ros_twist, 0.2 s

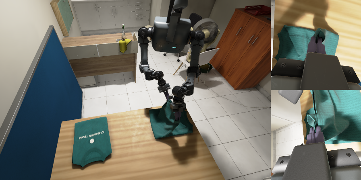R 570 55 998, 56 53 -64, 35 -85 -39, 4. L 742 123 1001, 42 17 -89, 37 -93 0, 5. Base. Camera 1269 -93 1838, -66 -12 -75, -19 98 1

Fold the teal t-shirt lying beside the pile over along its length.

right_twist: {linear: {x: 0.030, y: -0.074, z: -0.001}, angular: {x: 0.00, y: 0.00, z: -0.03}}
right_gripper: {position: 0.004}
left_twist: {linear: {x: 0.029, y: -0.083, z: -0.002}, angular: {x: 0.00, y: 0.01, z: -0.02}}
left_gripper: {position: 0.005}
cmd_vel: {linear: {x: -0.026, y: 0.052}, angular: {z: 0.05}}
